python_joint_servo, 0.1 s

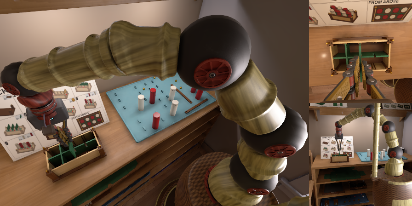R joints -50 19 21 73 0 66 47, 449 505 949, 0 1 -100, 5 -100 -1, 4. Torso joints 70. Base. Camera 58 383 1458, 58 -38 -72, -49 -87 7
arm.servo_j([-0.876, 0.339, 0.369, 1.265, 0.005, 1.157, 0.820])
arm.gripper.move(0.004)
torso.move(0.070)
base.move(0.000, 0.000, 0.000)

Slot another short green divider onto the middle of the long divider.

arm.servo_j([-0.876, 0.340, 0.372, 1.268, 0.005, 1.151, 0.820])
arm.gripper.move(0.000)
